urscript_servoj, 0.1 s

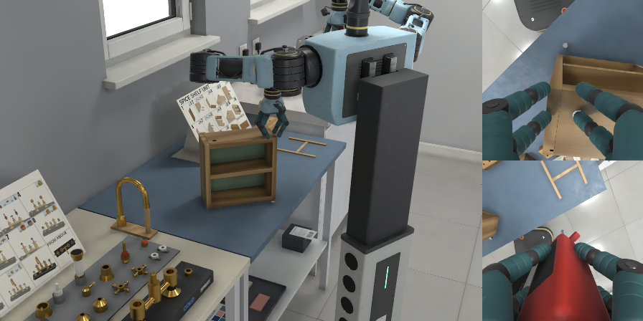R joints 97 63 -76 96 -85 109 -57, 474 -332 1322, 0 0 -100, 2 -100 0, 21, tips 18 -19 130, 19 19 130, -19 16 130, -19 -16 130. L joints 84 30 -104 114 78 -77 -16, 371 53 1086, 1 0 -100, 22 98 0, 25, tips 19 21 131, 19 -20 131, -19 -20 131, -19 20 131. Torso joints 926. Base. Camera -1110 1194 1869, 75 -51 -43, -56 -83 0
servoj([1.6866, 1.0959, -1.3218, 1.6710, -1.4828, 1.9097, -0.9978]) # right
rq_move(206) # right
set_thumb([0.018, -0.019, 0.130]) # right
set_index([0.019, 0.019, 0.130]) # right
set_middle([-0.019, 0.016, 0.130]) # right
set_ring([-0.019, -0.016, 0.130]) # right
servoj([1.4681, 0.5159, -1.8127, 1.9919, 1.3550, -1.3423, -0.2777]) # left
rq_move(197) # left
set_thumb([0.019, 0.021, 0.131]) # left
set_index([0.019, -0.020, 0.131]) # left
set_middle([-0.019, -0.020, 0.131]) # left
set_ring([-0.019, 0.020, 0.131]) # left
set_torso([0.926])
set_base([0.000, 0.000, 0.0000])

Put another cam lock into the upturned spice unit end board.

servoj([1.6888, 1.0955, -1.3206, 1.6712, -1.4818, 1.9123, -0.9970]) # right
rq_move(240) # right
set_thumb([0.017, 0.007, 0.118]) # right
set_index([0.023, -0.020, 0.106]) # right
set_middle([-0.015, -0.023, 0.103]) # right
set_ring([-0.015, 0.023, 0.103]) # right
servoj([1.4839, 0.5248, -1.7965, 2.0063, 1.3778, -1.3578, -0.2799]) # left
rq_move(214) # left
set_thumb([0.019, 0.017, 0.130]) # left
set_index([0.019, -0.013, 0.129]) # left
set_middle([-0.019, -0.012, 0.129]) # left
set_ring([-0.019, 0.013, 0.129]) # left
set_base([0.000, 0.000, -0.0001])
